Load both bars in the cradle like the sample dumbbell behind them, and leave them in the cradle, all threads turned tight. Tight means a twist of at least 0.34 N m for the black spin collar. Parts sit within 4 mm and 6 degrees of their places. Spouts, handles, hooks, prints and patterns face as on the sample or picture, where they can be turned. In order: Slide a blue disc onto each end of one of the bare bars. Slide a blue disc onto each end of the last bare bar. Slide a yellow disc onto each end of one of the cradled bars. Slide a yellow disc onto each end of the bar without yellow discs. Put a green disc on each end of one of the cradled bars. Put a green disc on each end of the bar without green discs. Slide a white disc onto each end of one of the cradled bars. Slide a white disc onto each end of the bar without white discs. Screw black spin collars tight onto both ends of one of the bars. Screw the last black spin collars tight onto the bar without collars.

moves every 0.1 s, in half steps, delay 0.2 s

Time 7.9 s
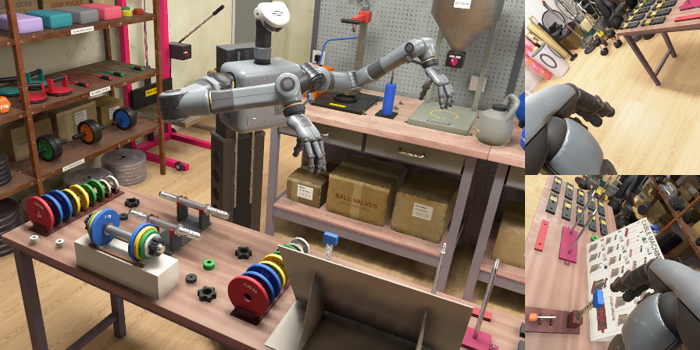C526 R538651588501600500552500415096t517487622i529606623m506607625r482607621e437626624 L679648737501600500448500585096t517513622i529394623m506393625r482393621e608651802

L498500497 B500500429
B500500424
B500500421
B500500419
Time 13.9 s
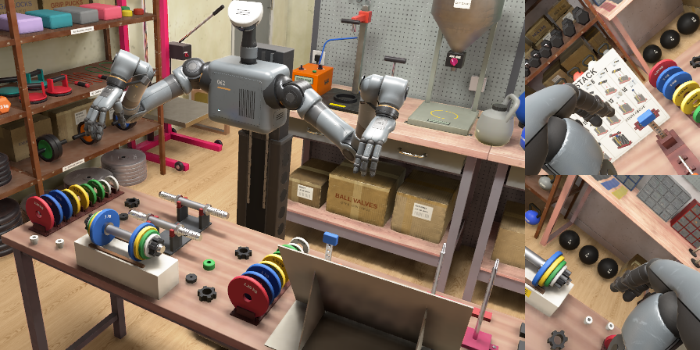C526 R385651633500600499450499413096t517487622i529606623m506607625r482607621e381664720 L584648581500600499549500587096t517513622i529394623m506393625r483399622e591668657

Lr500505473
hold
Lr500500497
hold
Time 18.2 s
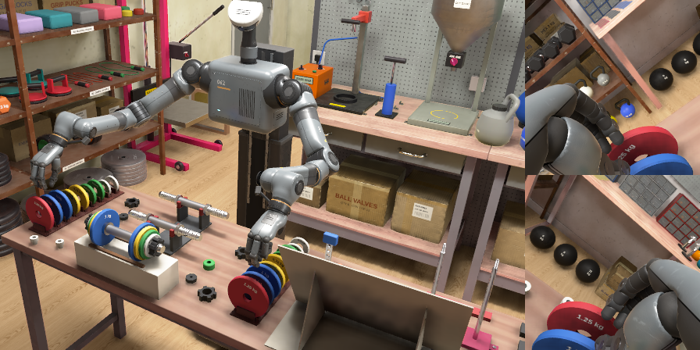C526 R328702633492599485453483414017t517530624i525564625m506563624r487540566e382676740 L507702535492599485547517587017t517470624i525436625m506437624r487460567e560679641

R495540503 L503542498498502501500
R497542502 L502544499
R500536500 L502540499
R501528502 L502532499
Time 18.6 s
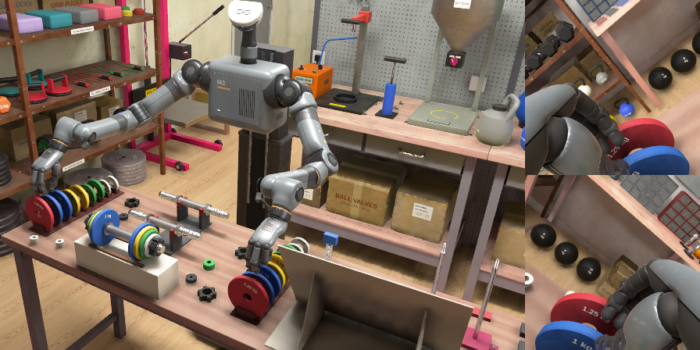C526 R327709633492599485453483414017t517530624i525564625m506564624r487540566e383678740 L508709534491598485547517586017t517470624i525436625m506437624r487460567e560681642

R500520500 L500522500
R498512501
Rm500501501 L500504500
hold
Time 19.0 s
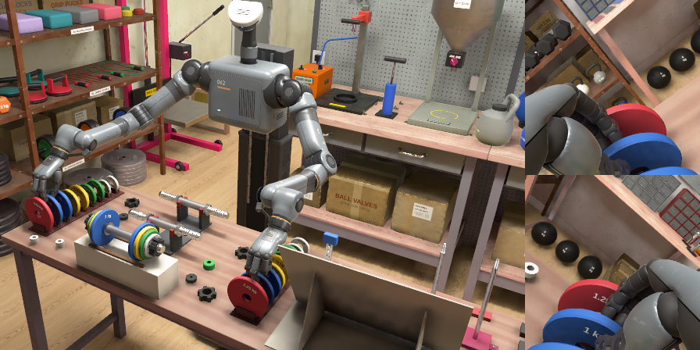C526 R327715633492598485453483414017t517530624i525564625m506563624r487540566e385680740 L508716534491598485548518586016t517470624i525436625m506437624r487460567e559682644

Lt500501500
Rt500503500i500497500m500497500 Lt500497500i500503500m500502500
R500502500t500505500i500495500m500495500 Lt500495500i500505500m500504500
Rm500494500 L500502500i499506500m500504500
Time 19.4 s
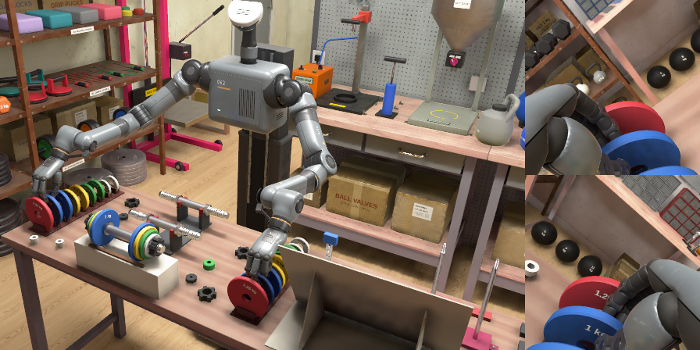C526 R326716633491599485453483414017t517530624i525564625m506563625r487540566e385680740 L508716534491598485548518586016t517470624i525436625m506437624r487460567e559683644

Rt500504500i500495500m500499500 Lt500496500i500504500m500505500
R500502500t501507498i500496499m500496498 Lt500493498i500504499m500503499r500500499
Rt502522492i499490496m500490495r500500498 Lt502478491i499511495m500509495r500500497
Rt504534483i499483492m500483491r500500497 Lt505466483i499518492m500515492
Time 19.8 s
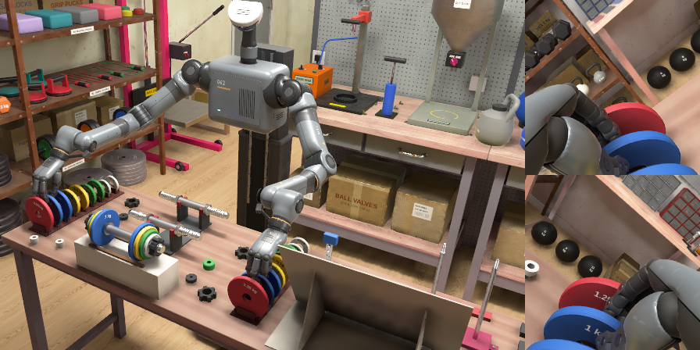C526 R326716633492599485453483414010t517534624i525559625m506560625r487540566e385680740 L508716534491598484548518586009t517466624i525440625m506440625r487460567e559683644

Rt505536481i499481492m500482490r500500497 Lt505464481i498519491m500517491r500500497
Rt506536481i498480492m500481490r500500497 Li498521491m500518490r500500497
Ri498480491r500500497 Lr500500497
R500498500m500480489r500500497 L500498500r500500497
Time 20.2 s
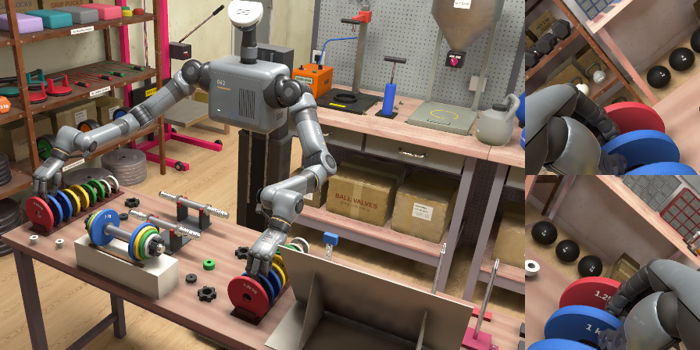C526 R326716633492599485453483414006t517536623i525559625m506559625r487540563e385680740 L508716534491598485548518586006t517463623i525441625m506441624r487460563e559683644

R500490500r500500497 L500490500r500500497
R500478500 L500476500
R501458497m500481490r500501497 L497458499r500499498
R505442497498496501500 L495442503497502499500
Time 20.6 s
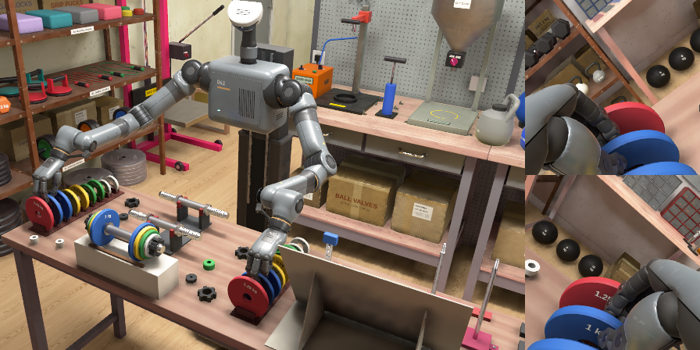C526 R327716633492599486453484414006t517536623i525559625m506558625r487540560e385680740 L508716534492599485548517586006t516463623i525441625m506441624r487460559e559683644

R523442492498490501500 L481444515497508499500
R541464484498484501500r500501499 L463464525500516500500r500499499
R560482471500476500500 L444482536500524500500
R572492465502468499500 L432490542500530500500
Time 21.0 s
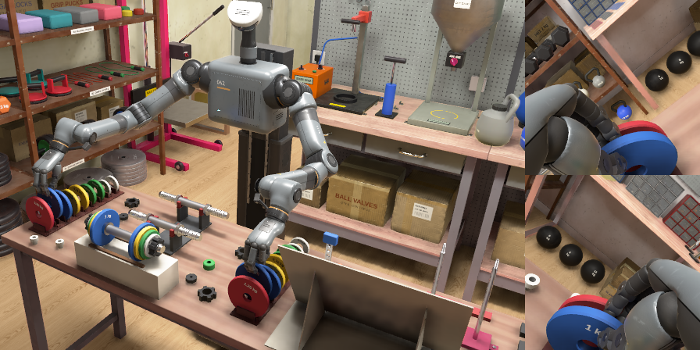C526 R330707631492599485457483411006t517536623i525559625m506558625r487541557e383678740 L505708535492599485551517584006t516463623i525441625m506441624r487459558e560681642

R574488468500466500500 L434490546500534500500
R571488479499464498500 L447490548500536500500
R563488490499464498500 L458490548500538500500
R556490498500464500500 L466490546500538500500
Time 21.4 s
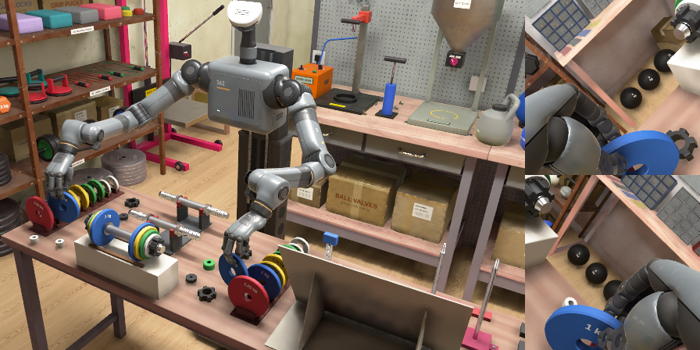C526 R344707624496599485479484404006t517536623i525559625m506558625r487542557e383677738 L490707544489599488570516570006t516463623i525441625m506441624r487458557e558681642

R552494503500462500500 L474490544500536500500t507465481r500499499
R549494505500462500500 L480492543500536500500
R545492507500464500500 L483492544500536500500
R544490510500464500500 L485492543500536500500
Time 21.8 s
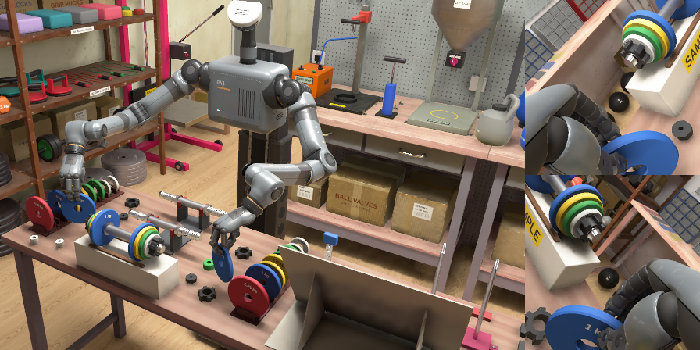C526 R356707623500599485506485401006t517536623i525559625m506558625r487542557e383676737 L483707553488599491586515548006t517463623i525441625m506441624r486457557e558680641

R544492512502464499500 L486492544500536500500
R544492512502464499500 L485492543502536499500
R543492511502464499500 L485492543502536499500
R543492511500462500500 L487494542500536500500
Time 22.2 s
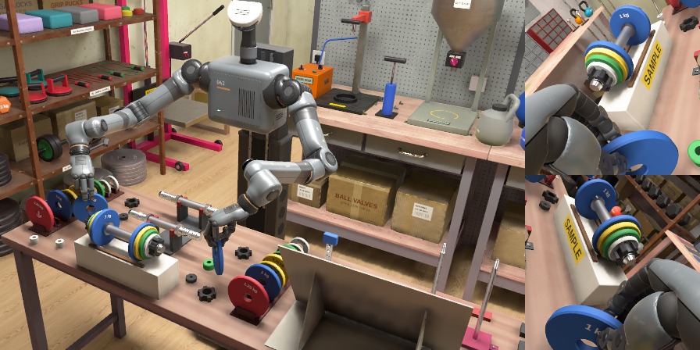C526 R366707624504599486533486407006t517536623i525559625m506558625r487542557e382675737 L479708562486599495596514523006t517463623i525441625m506441624r486457556e559679640

R543494511500462500500 L487494542500536500500
R544494510502464499500 L485492543502536499500
R544494510502464499500 L485492543502536499500
R543494511502464499500 L487494542500536500500
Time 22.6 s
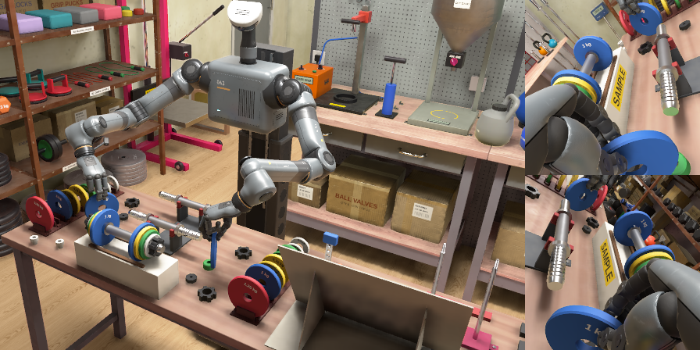C526 R375707626507599488558486420006t517536623i525559625m506558625r487542557e382674734 L475708571487599499599513496006t517464623i525441625m506441624r486457556e557678639

R543492511502464499500 L487492542500536500500
R543492511500466500500 L487492542499536498500
R539492508500470500500 L486494537499530498500
R532494508500474500500 L490494531502524499500
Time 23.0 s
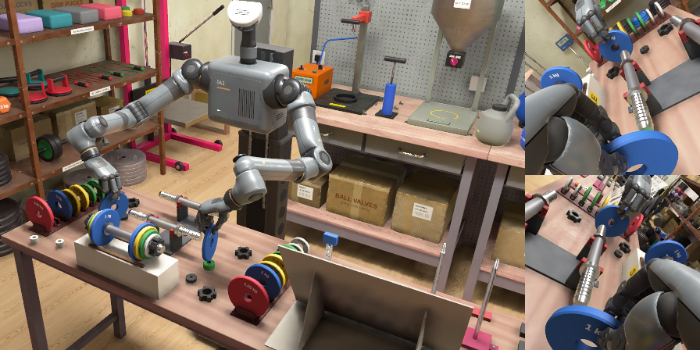C526 R384708627510599492577487438006t517536623i525559625m506558625r487542557e383673729 L472708579488599504594512469006t517464623i525441625m506441624r486457556e554676637

R520492507500482500500 L494492522502518499500
R512492505500490500500 L498492513500510500500
R507492505 L499492507
hold
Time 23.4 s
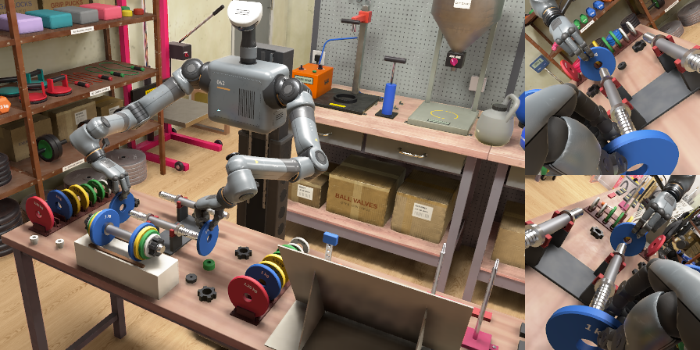C526 R390708628511599494587487452006t517536623i525559625m506558625r487542557e384672726 L469709585490599506588512454006t517464623i525441625m506441624r486457556e550676635

R502492503500500500500
hold
hold
hold
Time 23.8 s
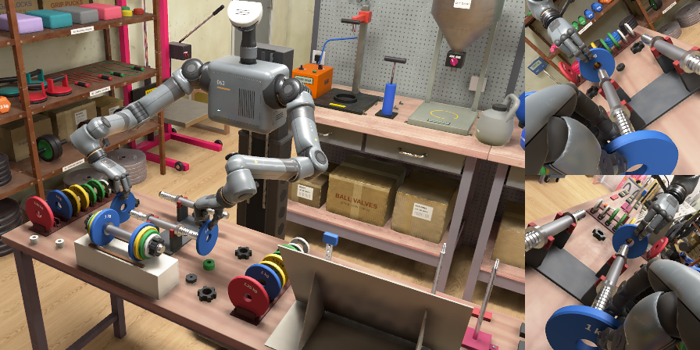C526 R391708628511599494587487453006t517536623i525559625m506558625r487542557e384672725 L469709585490599506588512453006t517464623i525441625m506441624r486457556e550676635

R503490505 L503490505
R503488505 L504490507
hold
hold
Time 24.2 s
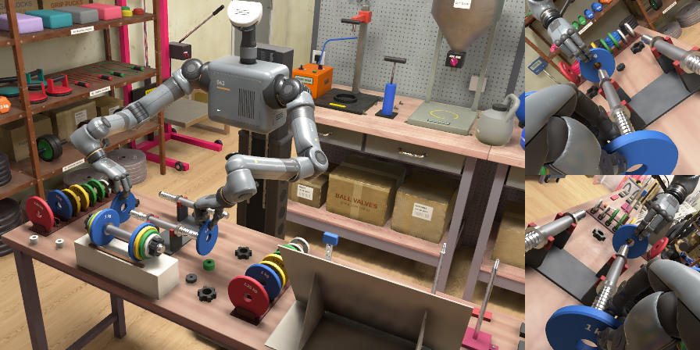C526 R391708629511599494587487453006t517536623i525559625m506558625r487542557e384672725 L469708585490599506588512453006t517464623i525441625m506441624r486457556e550676635

hold
R505498502 L498498505500502500500
R512504500 L494504510
R520510496500498500500 L486508517501504502500
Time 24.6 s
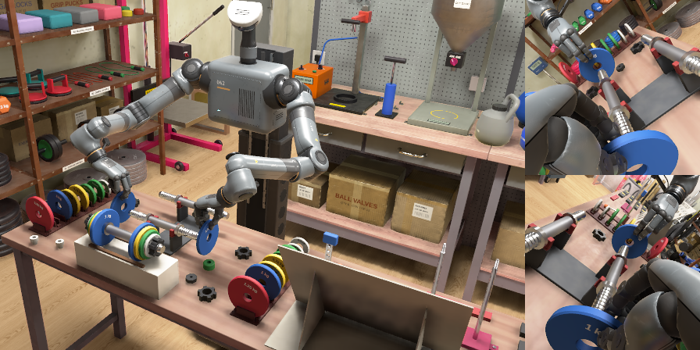C526 R391708629511599494587487453006t517536623i525559625m506558625r487542557e384672725 L469709585490599506588512453006t517464623i525441625m506441624r486457556e550676635

R526510490 L481508520
R528504489499498498500 L478502519
R526494490 L479496516498500501500
R528490489 L476492518
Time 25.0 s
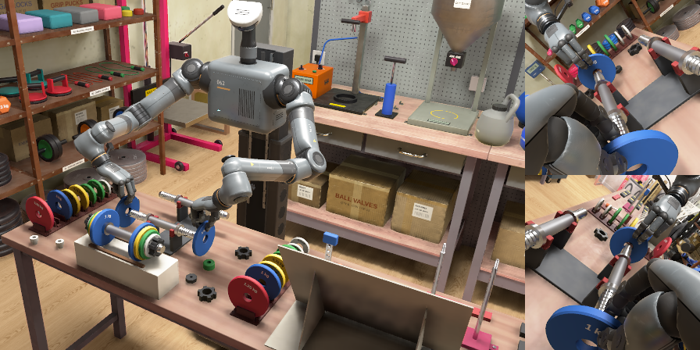C526 R395711626511599495588487454006t517536623i525559625m506558625r487542557e385674724 L466712588490599507587513451006t517464623i525441625m506441624r486457556e548677636

R533492486 L470490521
R542492481 L462492526
R547492478 L457492529
R549492477 L455492530
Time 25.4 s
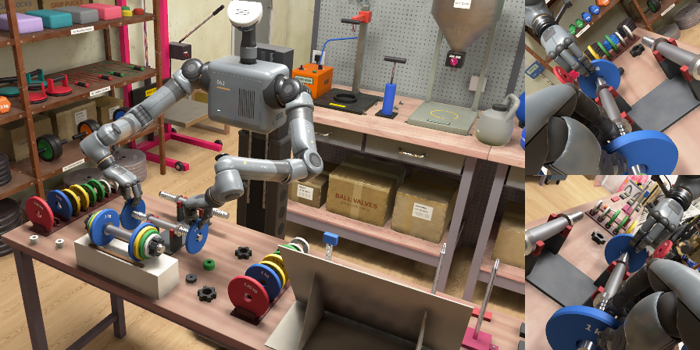C526 R401711623512599494588487454006t517536623i525559625m506558625r487542557e387675721 L459712592489599506587512451006t517464623i525441625m506441624r486457556e546678636

R546492479 L458490528
R535492485 L470490521
R523492492498500501500 L483492514
R511492499 L493492508
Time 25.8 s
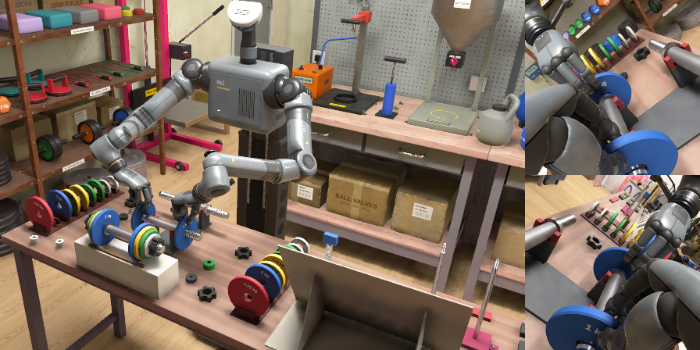C526 R411711618512599495588487454006t517536623i525559625m506558625r487542557e390675717 L450712597489599506586512451006t517464623i525441625m506441624r486457556e541679637

L498492505
hold
hold
R502498503t503520492i499490496m500490495 L502498503t503481493i499511496m500509496
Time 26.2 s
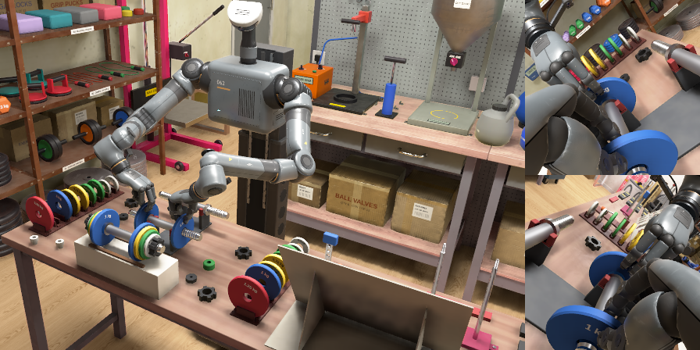C526 R413711617512599494588487454006t517536623i525559625m506558625r487542557e391676716 L448712598489599506587512451006t517464623i525441625m506441624r486457556e540680637

R502500503t501500500i500499500m500499500 L502500503t501500500i500501500m500501500
Rt500499500i500501500m500501500 L502498503t500501500i500499500m500499500
Rt500499500i500502500m500502500 Lt500501500i500498500m500498500
Rt500499500i500502500m500502500 Lt500501499i500498499m500498499
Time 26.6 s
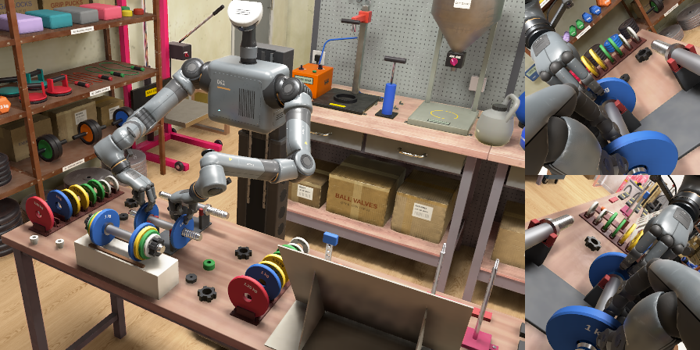C526 R413711617512599494588487454009t517534624i525559625m506559625r487542557e391676716 L448712598489599506586513451009t517466624i525440625m506441624r486457556e540680637

Rt500499500i500503500m500503500 Li500497500m500497500
Rt500496500i500504500m500504500r500499504 Lt500503499i500497500m500497500
R500498500t500497500i500502500m500503500r500499505 L500498500t500502500m500499500
R500486500r500499505 L500486500t500503500r500501503
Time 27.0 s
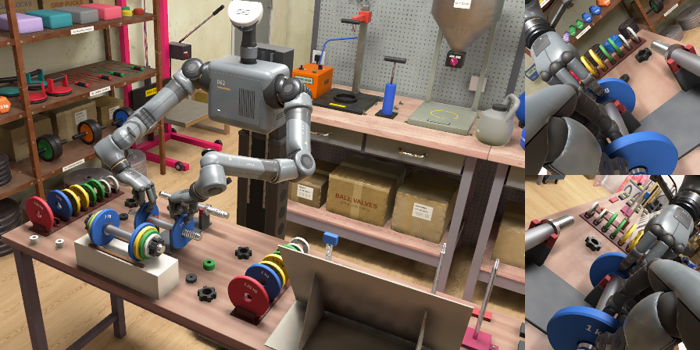C526 R413711617512599494588487454014t517532624i525562625m506562625r487542557e391676716 L448712598489599506587513451013t517467623i525437625m506438624r486457556e540680637

R498472501r500499505 L502472499t500501501r500501505
R492460502500504500500r500499505e485484502 L505460497500498500500r500501505
R486456503500508500500 L511456491502492499500m500500501r500501506
R469470510503518501500 L525470479501484497500r500501505
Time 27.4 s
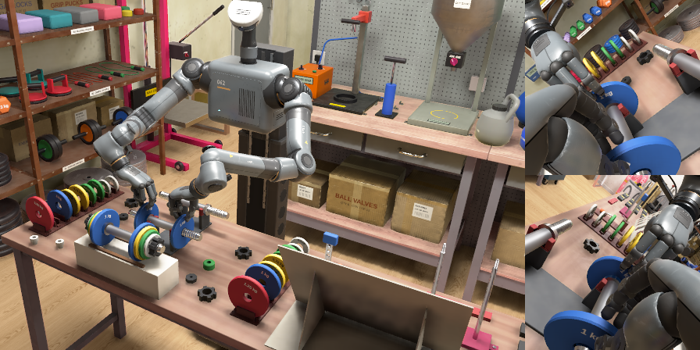C526 R413707617512599494588487454018t517530624i525564625m506564625r487540564e391675716 L448708598489599506587513452017t517470623i525436625m506437624r487458560e540679636

R453488515503526501500 L537488468501474497500r500501504
R441498517503532501500 L546498459501468497500
R434502521503536501500 L552502453501464497500
R432502522503538501500 L553502452501462497500
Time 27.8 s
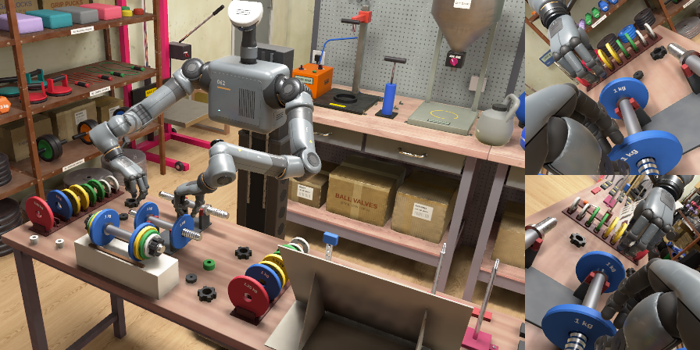C526 R405702619510599494580488441018t517530624i525564625m506564625r487540566e387673720 L454703593490599505593512465017t517470624i525436625m506437625r487459566e544678636

R432502522503538501500 L553502455501462497500
R432500522504536503500 L553500455500464496500
R432502522504536503500 L553502452502464495500
R433502519503538501500 L553502452501462497500
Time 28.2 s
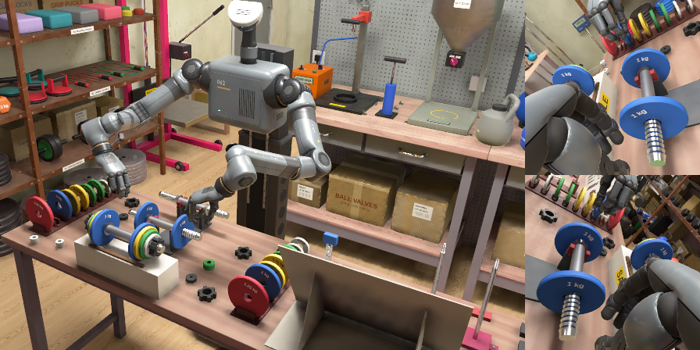C526 R390702624508599493560490420018t517530624i525564625m506564625r487540566e383674730 L466703583490599503599510493017t517470624i525436625m506437625r487460566e553679638

R431502520503538501500 L553502452501462497500
R431500520504538503500 L552500453500464496500
R432502522504538503500 L552500453500462496500
R431500520504538503500 L554502454501462497500
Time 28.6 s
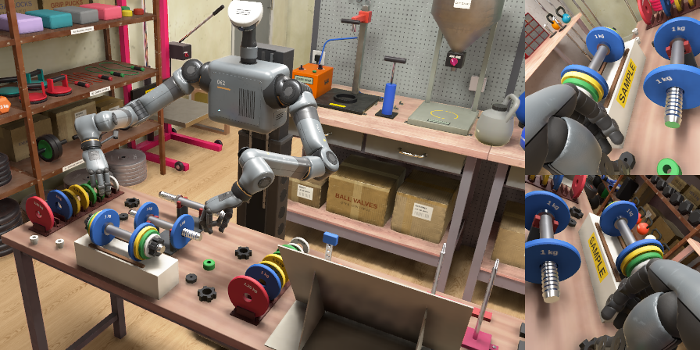C526 R375703628506600494535492407018t517530624i525564625m506564625r487540566e381674737 L478703572492600502598507521017t517470624i525436625m506437625r487460566e560679640

R432502522504536503500 L554502454501464497500
R434500521504536503500 L553502452500464496500
R433502519503538501500 L552502453502462495500
R431502520503538501500 L552502453502462495500
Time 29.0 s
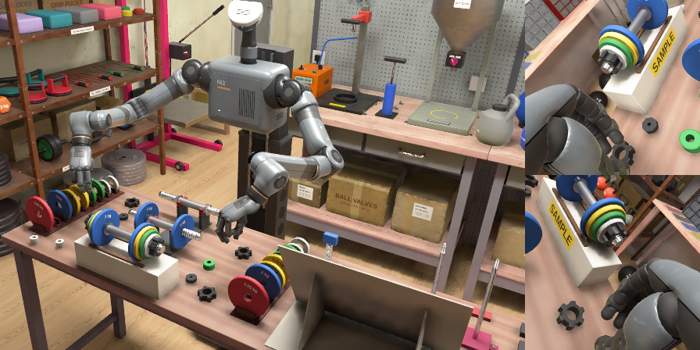C526 R360703633503600495508495400018t517530624i525564625m506564625r487540566e380673743 L490704562494600500588505547017t517470624i525436625m506437625r487460566e564678642

R432502522504538503500 L552502453500464496500
R434502521504536503500 L552502453500464496500
R436504520504536503500 L551504456501462497500
R442510519504534503500 L548510459501464497500
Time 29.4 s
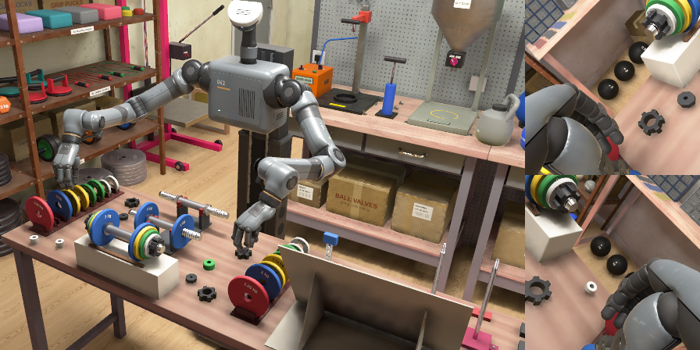C526 R345703637502600497479497402018t517530624i525564625m506564625r487540566e379673745 L501704552497600500571502570017t517470624i525436625m506437625r487460566e566677642

R451516518503532501500 L542518468500470496500
R465518515503524501500 L530516479498478497500
R481514511501514502500 L517512490499486498500
L510508497
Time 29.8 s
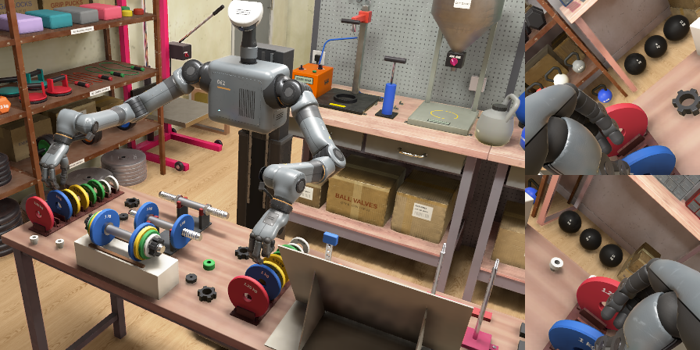C526 R333706642501600499456500410018t517530624i525564625m506564625r487540566e379673745 L511707544499600500552500585017t517470624i525436625m506437625r487460566e565676641

hold
R500500500
hold
hold
hold
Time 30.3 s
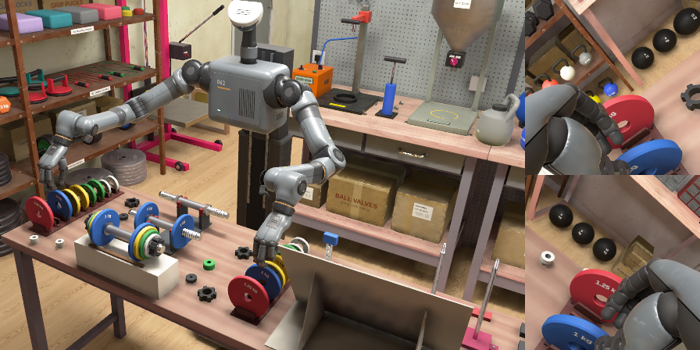C526 R331707642500600499452499412018t517530624i525564625m506564625r487540566e380673745 L513708543500600500548500588017t517470624i525436625m506437625r487460566e565677642

R500500500 L499500498
R499500498
L497500499
hold
hold
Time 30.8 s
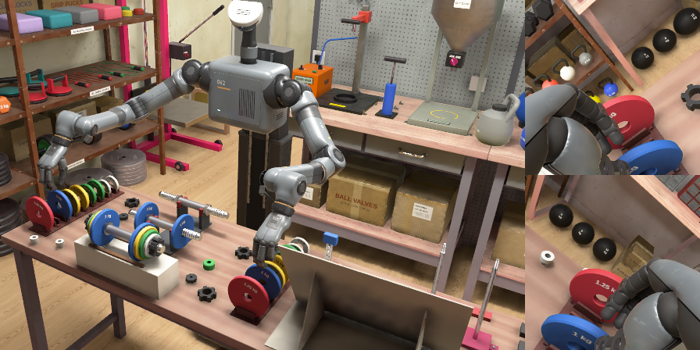C526 R331707642500600499452500412018t517530624i525564625m506564625r487540566e380673745 L513708543500600500548500588017t517470624i525436625m506437625r487460566e565677642

hold
R503508498 L500508500500498500500
R505516497503500501500 L500516500
R503528498 L500528500
R500532500 L500532500
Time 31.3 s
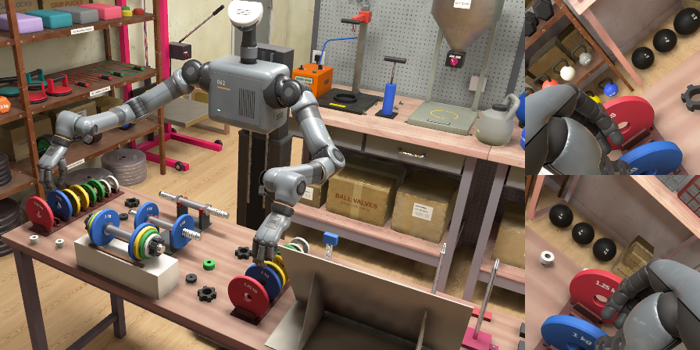C526 R331708642500600499452499412018t517530624i525564625m506564625r487540566e380674745 L513709542500600500548500588017t517470624i525436625m506437625r487460566e565677642

R500530500 L500530500
R502520499 L500520500
R501512502 L500510500
L500504500
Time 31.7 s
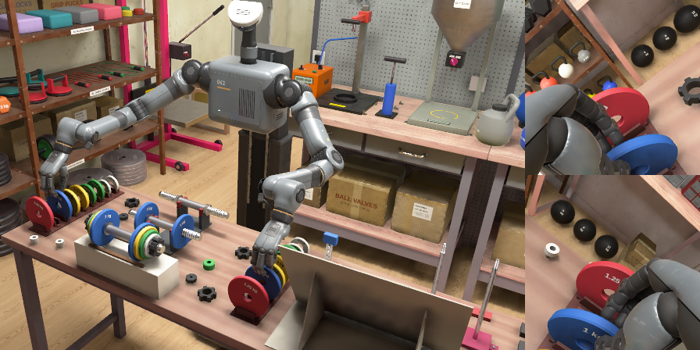C526 R332714642500600501452500412018t517530624i525564625m506564625r487540566e381675744 L512715542500600500548500588017t517470624i525436625m506437625r487460566e564679643

hold
hold
Rt500503500i500496500m500496500 Lt500497500i500503500m500503500
R500500500t500505500i499494500m500494500 L501502502t500495500i499505500m500506500
Rt500505500i499494500m500494500 Lt500495500i499506500
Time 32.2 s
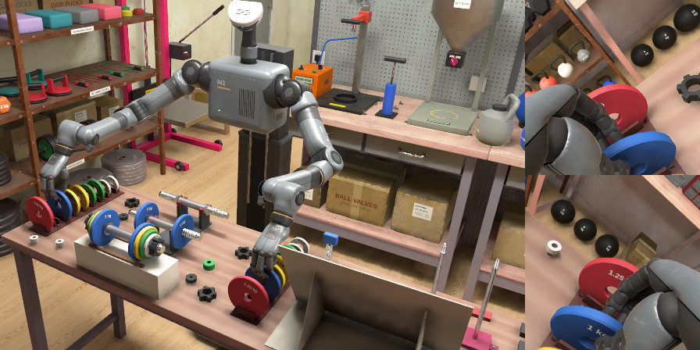C526 R332716642500600501452500412018t517530624i525564625m506564625r487540566e381676744 L512716542500600500548500588017t517470624i525436625m506437625r487460566e564679643

Rt500505500i499494500m500494500 Lt500501500i499506500m500506500
R500502500t501507498i500495498m500496498 Lt500501500i499506500m500501500
Rt503522491i499489495m500490494r500500498 Lt501491497i500504498m500505497
R500502500t505535483i499483492m500484490r500500497 Lt503474491i499509496m500510495r500500498
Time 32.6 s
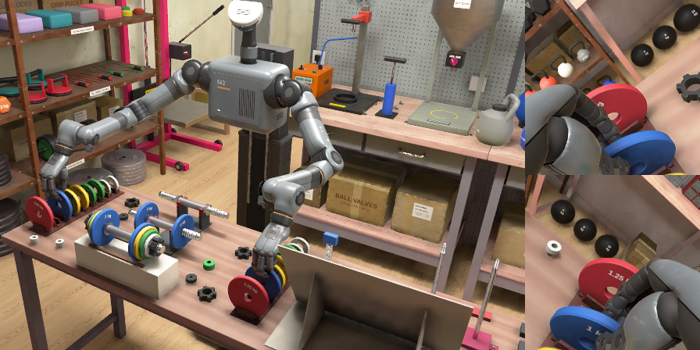C526 R332716642500600500452500412010t517533624i525559626m506559626r487540566e381676744 L513716542500600500548500588010t517468624i525441625m506441626r487460566e564679643

Rt505537480i498481491m500482490 Lt505462482i499515492m500516491r500500497
Ri498480491m500481490r500500497 Lt505461480i498519491m500518490
R500498500t506536481r500500497 L500498500r500500497
R500488500 L502488499r500500497
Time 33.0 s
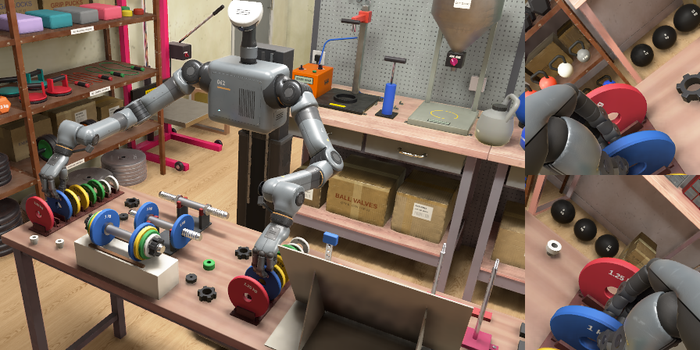C526 R332716642500600501452500412006t517535623i524558625m506558624r487540564e382676744 L512717542500600500548500588006t517466623i524443625m506443625r487460565e564679643

R500476500r500500497 L502476499t506463481m500519489
R502456499 L497456499r500500497
R508442498498498501500 L494442506497502499500
R523446492498492501500r500501498e489482497 L481444515497510499500
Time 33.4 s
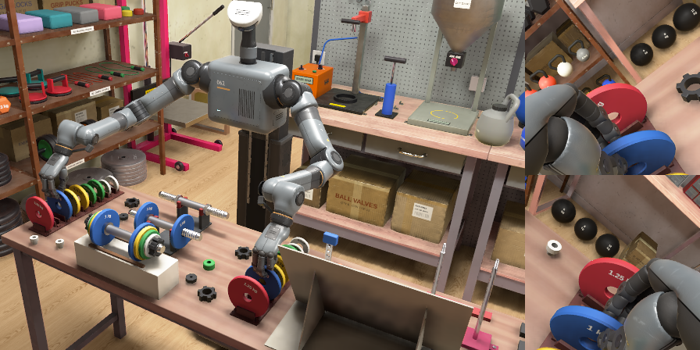C526 R332716641500600501452501412006t516535623i524558625m506558625r487540560e381676744 L512716542500600501548499588006t516465623i524442624m506443625r487460561e564679643

R540466482500484500500e493488495 L463464525500516500500r500499498
R559480470500476500500 L442482535501524502500
R574490464499470498500r500501499 L430492543500532500500
R578490472499466498500 L435492552500534500500r500499499
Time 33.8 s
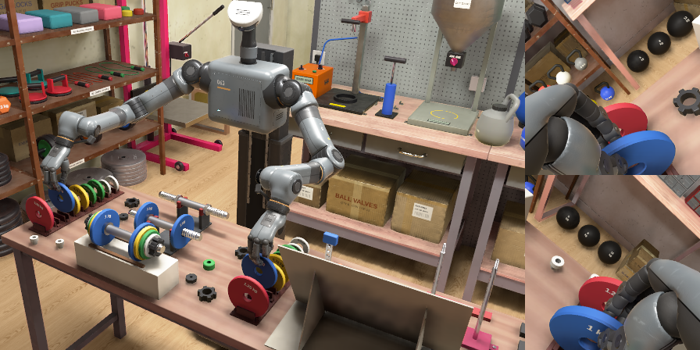C526 R336707639500600501458500409006t516535623i524558625m506558625r487541558e379673744 L508707545500600500553500585006t516465623i524442624m506443625r487459558e564677641

R578490488500462500500 L449490560500536500500
R574490505500462500500 L464490566499536503500
R571490516497464499500 L478490567499536503500
R565492526499464498500 L490492568500536500500
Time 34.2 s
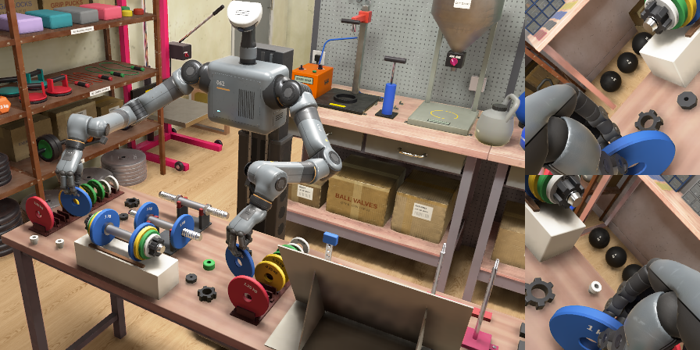C526 R352707633500600501482501402006t516535623i524558625m506558625r487542557e380674742 L494708555501600500573499569006t516465623i524442624m506443625r487458557e563679642

R560492533499464498500 L498492570500536500500
R557492537499464498500 L500494571501538502500
R558494539500464500500 L501494572501538502500
R558494539500464500500 L503492571501536502500
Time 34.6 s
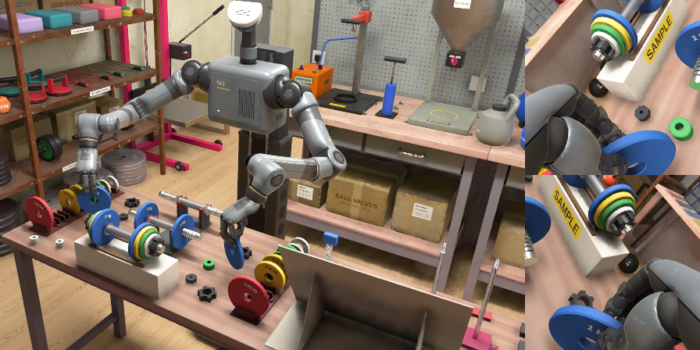C526 R366707637500600500509500400006t516535623i524558625m506558625r487542557e380674747 L490707569501600499588500547006t516465623i524442624m506443625r486458557e568680646

R560494538499464498500 L503494571502536499500
R560494538501462497500 L502494570502536499500
R557494537502462499500 L500494571501536502500
R557494537500464500500 L502494570501536502500
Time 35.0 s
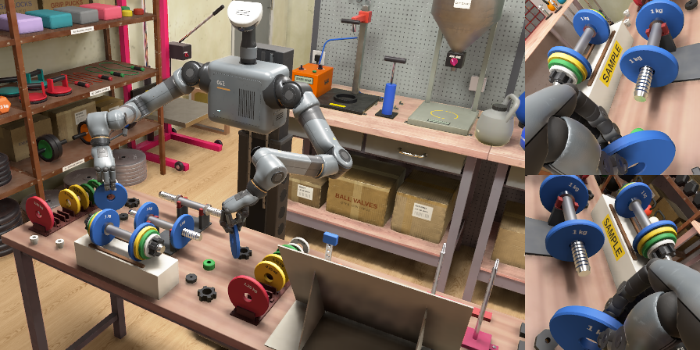C526 R379707645500600500536500407006t516535623i524558625m506558625r487542557e380674754 L490708584501600500598499520006t516465623i524442624m506443625r486458557e573680650

R560494538499464498500 L502494570500536500500
R560494538499464498500 L500494571500536500500
R559494536500464500500 L500496571500536500500
R557494537502464499500 L500494571500536500500
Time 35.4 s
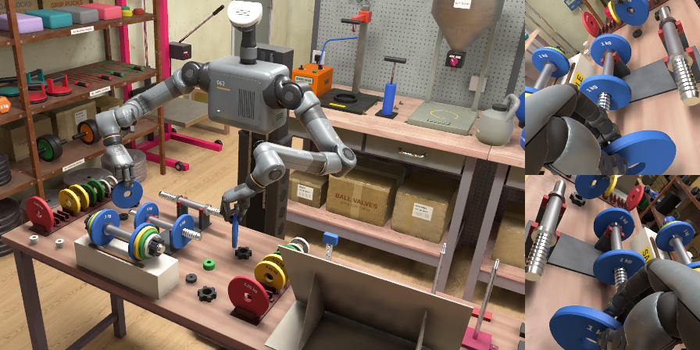C526 R392707652500600500561500420006t516535623i524558625m506558625r487542557e380674758 L489708599500600500600500493006t516465623i524442624m506443625r486458557e577680653

R556494535502466499500 L501494568502536499500
R550494532500470500500 L501494559503532501500
R541494525500474500500 L501494547501524502500
R529494518502482499500 L501494534500516500500
